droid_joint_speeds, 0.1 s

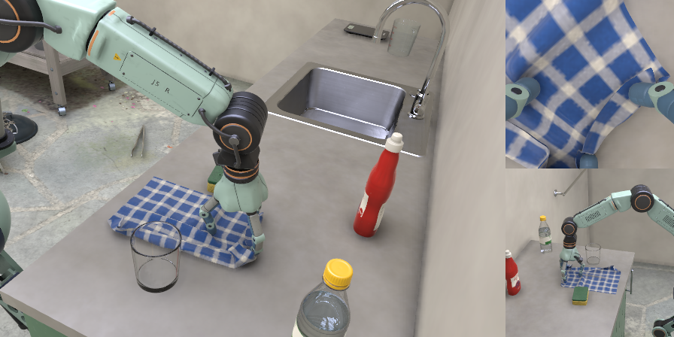R joints -16 34 74 6 59 -10, 559 199 929, 3 15 -99, 92 39 8, 86, tips 0 -55 146, 39 23 146, -46 25 146. Torso joints 218. Camera 759 -344 1469, -28 78 -56, 91 40 11

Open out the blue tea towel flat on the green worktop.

[0.00, 0.00, 0.00, 0.00, 0.00, 0.00, 0.55, 0.000, 0.000, 0.000, 0.000, 0.000, 0.000, 0.000, 0.000, 0.000, 0.000]
